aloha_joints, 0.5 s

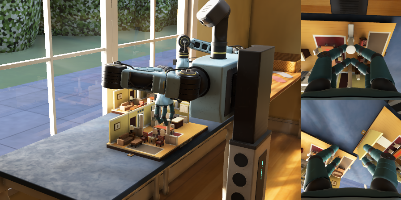R joints 86 81 -70 115 -84 104 94, 401 -361 200, 0 0 -100, -50 86 0, 57, tips 19 -36 131, 19 37 131, -19 36 131, -19 -36 131. L joints 95 25 -97 129 -88 84 -165, 282 26 105, -2 0 -100, -2 100 0, 10, tips 19 13 131, 19 -13 131, -19 -6 128, -19 6 128. Torso joints 646. Base. Camera -562 1486 671, 51 -82 -27, -84 -54 1
[1.658, 0.438, -1.686, 2.258, -1.542, 1.457, -2.880, 0.09, 0.019, 0.013, 0.131, 0.019, -0.013, 0.131, -0.019, -0.006, 0.128, -0.019, 0.006, 0.128, 1.495, 1.417, -1.227, 2.004, -1.468, 1.812, 1.642, 0.51, 0.019, -0.036, 0.131, 0.019, 0.037, 0.131, -0.019, 0.036, 0.131, -0.019, -0.036, 0.131, 0.646, 0.000, 0.000, 0.000]

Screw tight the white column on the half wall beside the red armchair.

[1.661, 0.463, -1.689, 2.284, -1.550, 1.455, -2.578, 0.11, 0.019, 0.015, 0.131, 0.019, -0.016, 0.131, -0.019, -0.010, 0.129, -0.019, 0.009, 0.129, 1.495, 1.417, -1.227, 2.004, -1.468, 1.812, 1.642, 0.51, 0.019, -0.036, 0.131, 0.019, 0.036, 0.131, -0.019, 0.037, 0.131, -0.019, -0.036, 0.131, 0.646, 0.000, 0.000, 0.000]
